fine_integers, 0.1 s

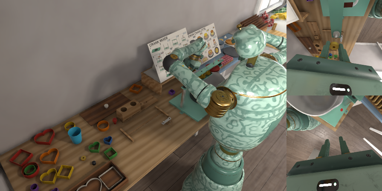R 256 -419 1118, -1 2 -100, 71 -71 -1, 31. L 409 7 1113, 9 34 -93, -97 26 0, 28. Base. Camera -262 1008 1943, 56 -52 -65, -68 -73 0
25621,-41912,111844,-28891,-11919,-17,3079,40884,710,111309,-17247,22495,3165,2836,0,0,0

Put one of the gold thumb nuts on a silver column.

25607,-41979,111820,-28889,-11916,-22,3079,40461,-398,110769,-17225,22496,3167,28,0,-4,0
